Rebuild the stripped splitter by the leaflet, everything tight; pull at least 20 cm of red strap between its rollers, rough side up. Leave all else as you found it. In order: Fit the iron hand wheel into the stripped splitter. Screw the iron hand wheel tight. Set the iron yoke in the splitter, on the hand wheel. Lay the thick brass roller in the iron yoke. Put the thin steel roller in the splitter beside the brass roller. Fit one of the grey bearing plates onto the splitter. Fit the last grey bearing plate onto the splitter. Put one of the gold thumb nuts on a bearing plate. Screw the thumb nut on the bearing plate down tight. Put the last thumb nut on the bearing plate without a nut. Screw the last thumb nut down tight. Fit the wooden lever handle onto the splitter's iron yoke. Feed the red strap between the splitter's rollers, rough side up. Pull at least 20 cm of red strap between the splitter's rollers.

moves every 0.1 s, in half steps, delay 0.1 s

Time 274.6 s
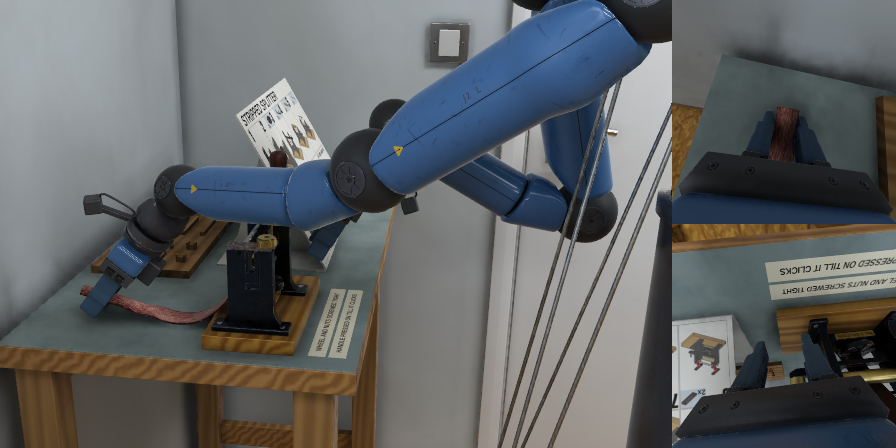C518 R494610546450587502497500400047e597590540 L412624523439579508512500599038e512558475

hold
hold
hold
R508500503499500498500 L502496499
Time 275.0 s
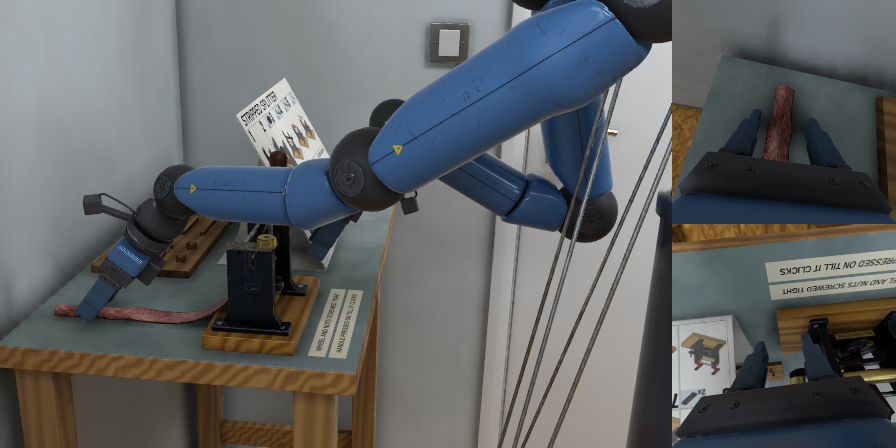C518 R494610546450587502497500400047e597590540 L412624523439579508512500599062e512558475

R538506516500500491500 L502484499
R559510528499500485500 L504468500
R541506519 L506448499
R514500506 L510436497
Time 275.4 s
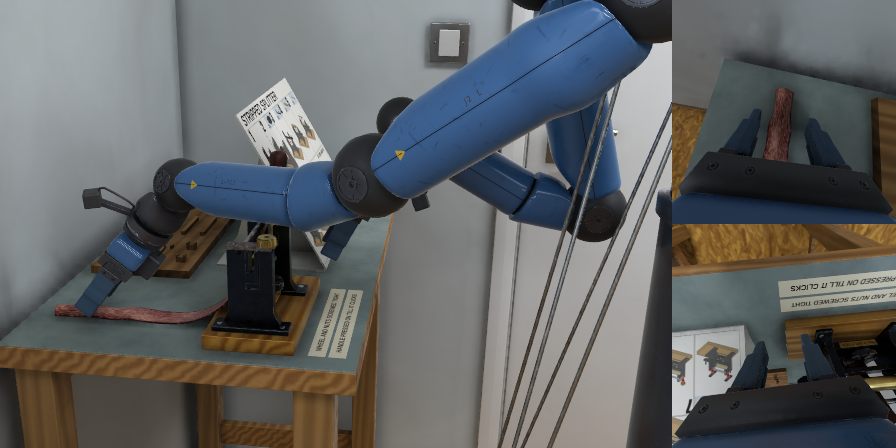C518 R501611550456590501497500400047e600589537 L412621523439579508512499599062e513560474

L510434493500498500500
L513438482502496499500
L519444463506494499500
L526452446510492497500
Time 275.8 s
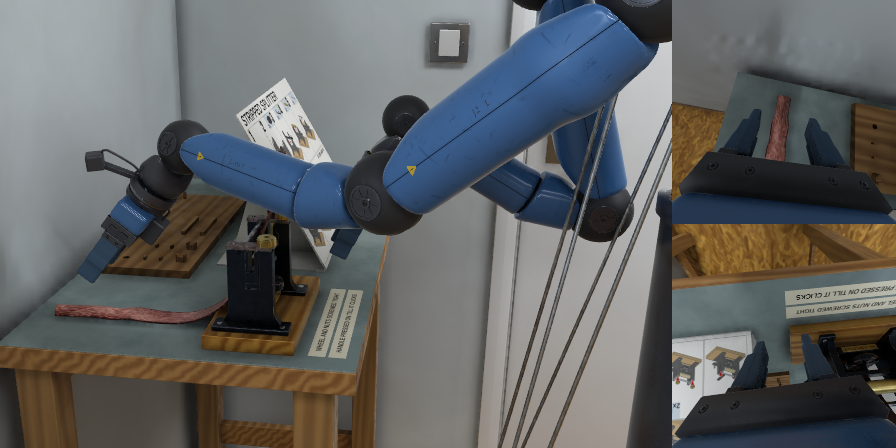C518 R503611551456590501497500400047e601589537 L415606521439579508511499599062e517565472

L531458430513490495500
L536462418515488494500
L538466413515488494500
L536466414514488493500
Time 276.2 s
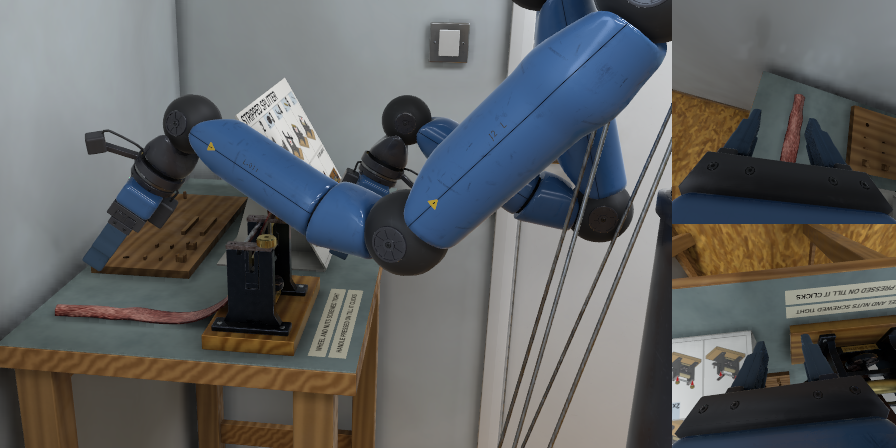C518 R503611551456590501497500400047e601589537 L422596506440580511503489599062e523574462

R500500500 L537466415514486493500
L537466415514486493500
L536468418514488493500
L531470425512488494500
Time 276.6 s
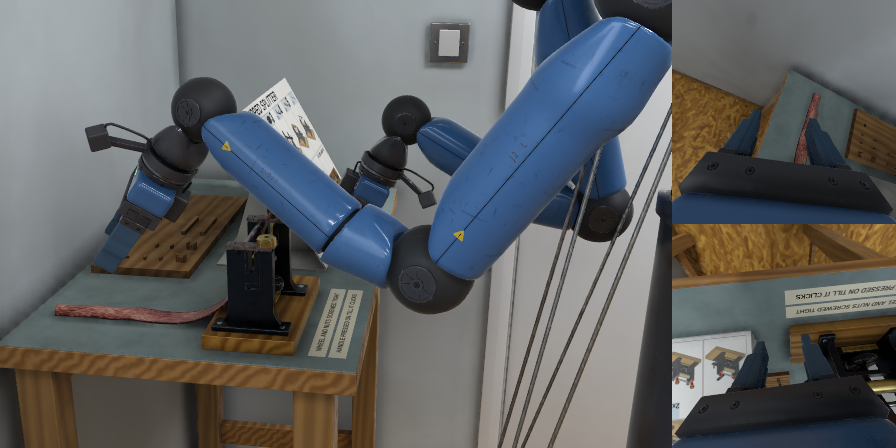C518 R503611551456590501497500400047e601589537 L430589488443581514493478597062e528580452

L522480448509492495500
L511488469505496497500
L504494487
L500498496500498500500
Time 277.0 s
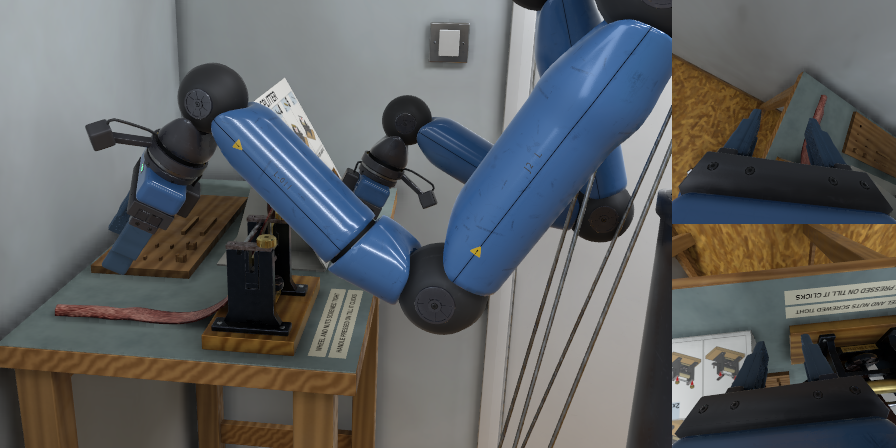C518 R503611550456590501497500400047e601589537 L436584476445582517487471595062e530583447

hold
hold
hold
hold
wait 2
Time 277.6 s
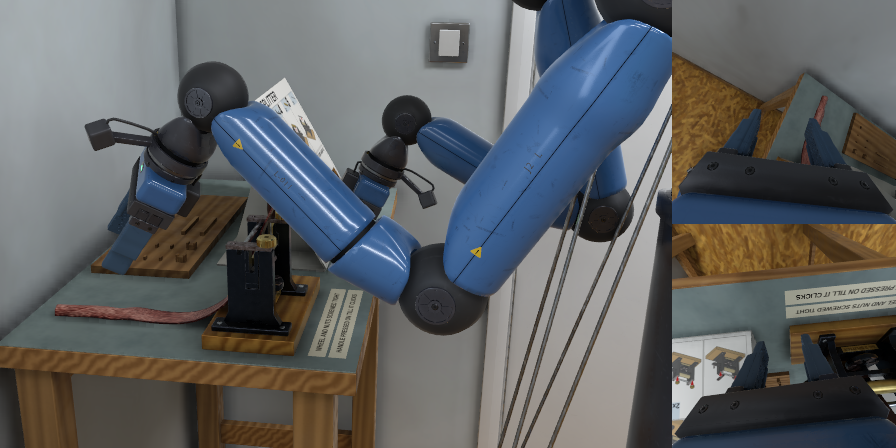C518 R503611550456590501497500400047e601589537 L436583475445582517486471595062e530583447

L502500499
hold
hold
hold
hold
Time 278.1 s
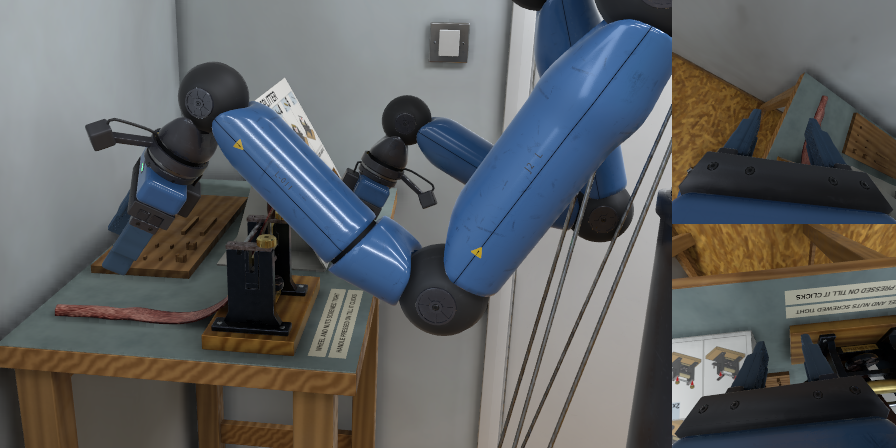C518 R503611550456590501497500400047e601589537 L436583475445582517486471595062e530583446

hold
hold
hold
hold
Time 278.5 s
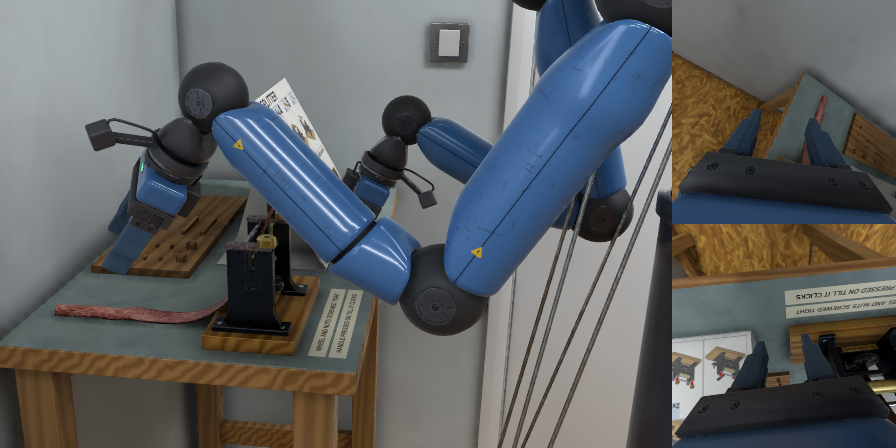C518 R503611551456590501497500400047e601589537 L436584475445582517486471595062e530583446

hold
hold
hold
hold
